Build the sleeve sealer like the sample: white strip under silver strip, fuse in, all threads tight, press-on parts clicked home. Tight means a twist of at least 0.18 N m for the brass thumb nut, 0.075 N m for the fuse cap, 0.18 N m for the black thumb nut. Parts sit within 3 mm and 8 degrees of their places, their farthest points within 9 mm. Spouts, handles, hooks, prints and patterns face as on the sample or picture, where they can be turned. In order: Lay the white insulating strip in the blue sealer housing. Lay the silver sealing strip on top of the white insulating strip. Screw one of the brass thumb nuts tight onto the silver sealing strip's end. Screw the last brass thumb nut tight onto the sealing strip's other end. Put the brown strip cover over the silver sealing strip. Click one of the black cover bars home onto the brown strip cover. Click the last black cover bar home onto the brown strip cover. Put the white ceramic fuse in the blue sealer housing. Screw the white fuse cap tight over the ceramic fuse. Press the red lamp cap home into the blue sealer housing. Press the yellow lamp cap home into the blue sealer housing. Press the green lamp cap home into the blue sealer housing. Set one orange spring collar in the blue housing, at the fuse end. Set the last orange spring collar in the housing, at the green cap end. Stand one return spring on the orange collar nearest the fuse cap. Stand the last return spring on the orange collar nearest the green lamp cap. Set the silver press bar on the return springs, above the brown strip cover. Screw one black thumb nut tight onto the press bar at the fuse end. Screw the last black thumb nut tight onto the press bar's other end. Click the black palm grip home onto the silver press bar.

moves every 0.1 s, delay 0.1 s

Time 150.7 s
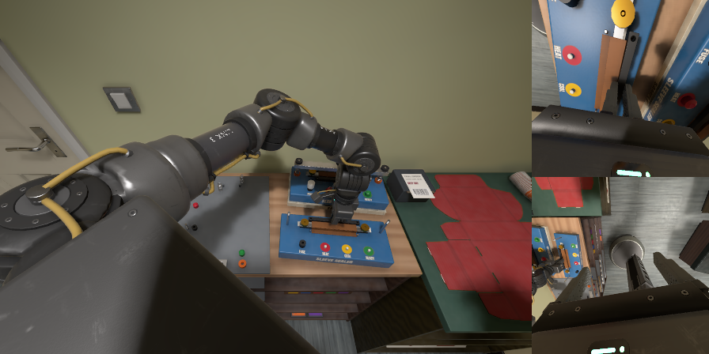C549 R605560245500600500523500403110e620486183 L555670350500600500510500599011e501573353 E540549

hold
L500500500
hold
hold
hold
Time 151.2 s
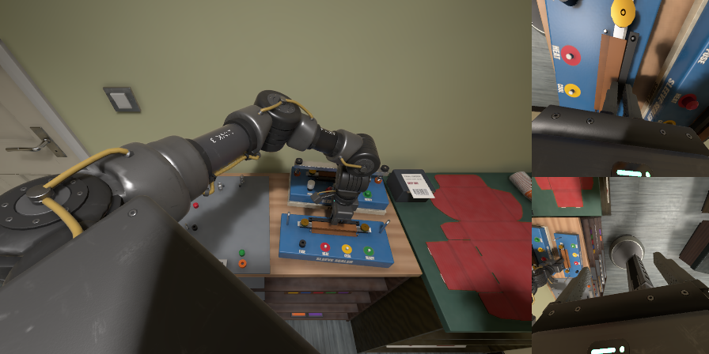C549 R605560245500600500523500403110e620486183 L555670350500600500511500599011e501573353 E540549

hold
hold
L500500500500500500510
L500500500500500500507
hold
hold
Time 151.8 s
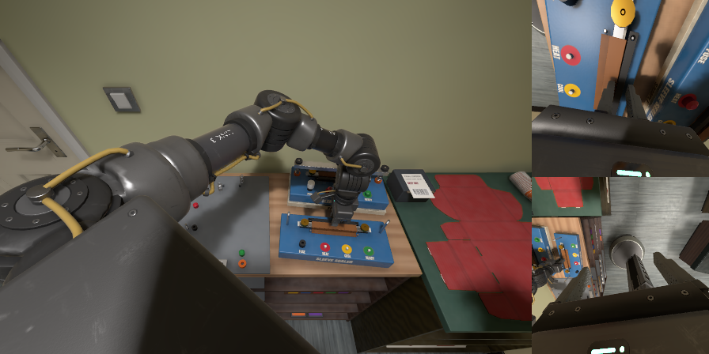C549 R605560245500600500523500403110e620486184 L555670350500600500511500599018e501573353 E540549

L500499501
L500497503
L500495504
hold
hold
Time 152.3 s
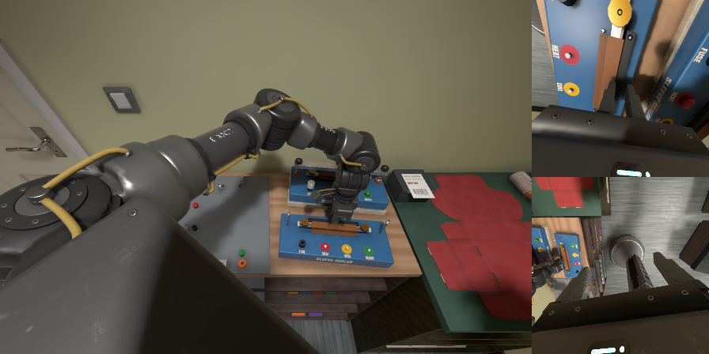C549 R605560245500600500523500403110e620486183 L555669351500600500511500599018e501572353 E540549

L500500500500500500482
hold
hold
hold
hold
